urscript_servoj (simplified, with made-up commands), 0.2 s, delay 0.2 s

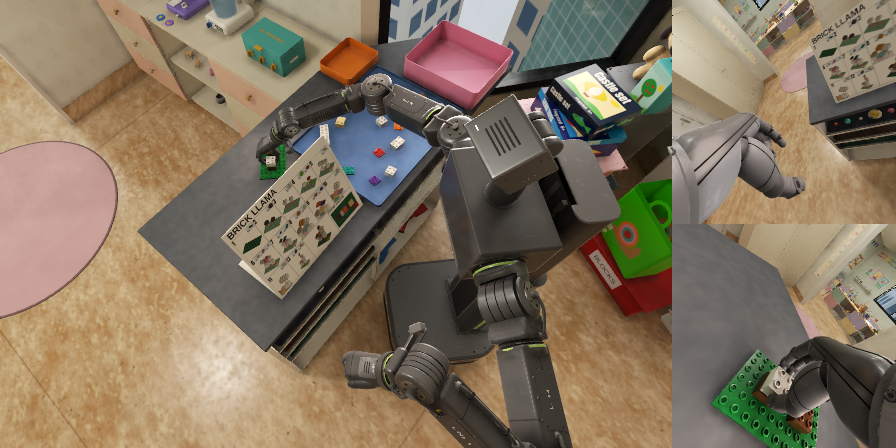R joints 66 59 -80 64 78 -39 9, 621 -450 45, 0 0 -100, 100 -1 0, 26, tips 13 19 104, 19 58 105, 5 58 105, -9 35 47, -18 35 43. L joints 134 90 -102 134 94 -81 31, 381 300 329, 0 0 -100, -97 26 0, 30, tips 13 -10 104, 12 -69 105, 5 -37 63, -8 -34 55, -17 -32 50. Torso joints 688. Base. Camera 397 388 1157, 1 -45 -89, -99 9 -6
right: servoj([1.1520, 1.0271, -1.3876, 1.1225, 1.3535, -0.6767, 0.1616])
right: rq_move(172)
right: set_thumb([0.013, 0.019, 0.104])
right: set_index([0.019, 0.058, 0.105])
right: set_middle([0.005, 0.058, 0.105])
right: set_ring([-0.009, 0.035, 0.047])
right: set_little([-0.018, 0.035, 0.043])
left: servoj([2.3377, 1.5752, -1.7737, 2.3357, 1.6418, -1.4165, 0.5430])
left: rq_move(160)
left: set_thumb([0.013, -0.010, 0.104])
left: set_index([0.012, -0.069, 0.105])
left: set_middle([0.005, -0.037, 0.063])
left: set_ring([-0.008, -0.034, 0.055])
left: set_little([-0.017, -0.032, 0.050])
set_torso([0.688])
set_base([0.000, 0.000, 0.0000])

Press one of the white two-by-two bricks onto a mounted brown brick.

right: servoj([1.1443, 1.0183, -1.3839, 1.1057, 1.3713, -0.6697, 0.1300])
right: rq_move(219)
right: set_thumb([0.014, 0.040, 0.098])
right: set_index([0.019, 0.047, 0.102])
right: set_middle([0.005, 0.048, 0.101])
right: set_ring([-0.009, 0.036, 0.047])
left: rq_move(159)
left: set_thumb([0.012, -0.010, 0.105])
left: set_ring([-0.008, -0.034, 0.054])
set_base([0.000, 0.000, 0.0002])
